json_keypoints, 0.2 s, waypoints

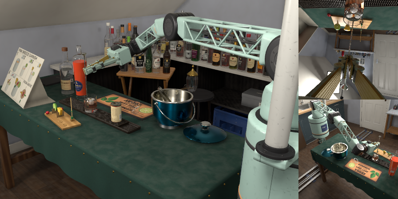R 1108 -60 1006, 15 95 -28, -99 17 2, 3. Base. Camera -292 931 1470, 65 -68 -35, -72 -70 1
{"arm": {"points": [1089.8, -173.5, 1040.2, 1119.6, -61.8, 1005.8, 1096.5, -57.9, 1006.3]}, "base": [0.0, 0.0, 0.000]}

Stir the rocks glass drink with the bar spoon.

{"arm": {"points": [1089.1, -173.0, 1040.1, 1117.3, -61.0, 1006.2, 1097.6, -57.8, 1006.2]}, "base": [0.0, -0.3, 0.000]}
